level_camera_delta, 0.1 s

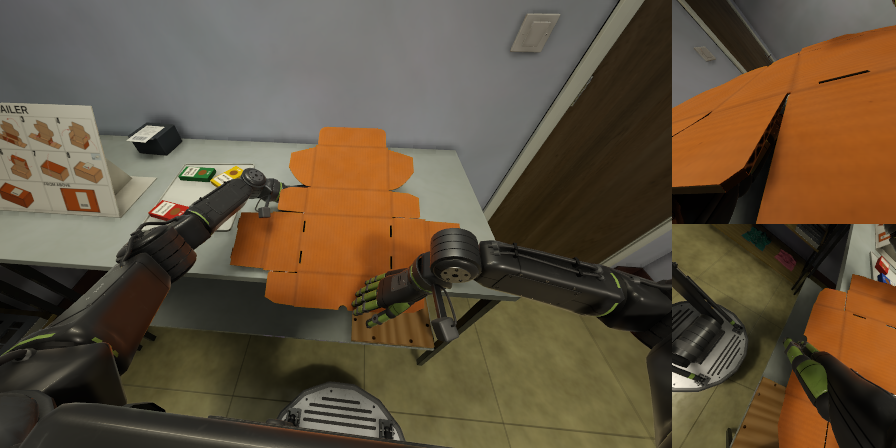R 143 519 194, 34 94 -8, -91 35 22, 30, tips 56 104 74, 27 143 97, 5 153 102, -17 146 96, -40 124 84. L -65 565 528, 32 95 6, -92 33 -22, 28, tips 55 -104 75, 26 -141 100, 5 -153 102, -18 -145 98, -40 -124 84. Base. Head 6 49. Camera 1350, 0 75 66, 100 0 0

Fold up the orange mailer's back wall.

R502486502499502498500t500501500i500500500m500500500r495494505l500500500 L508501500500500500501t500500500i500497496m500500500r500500500l500500501 B500500500
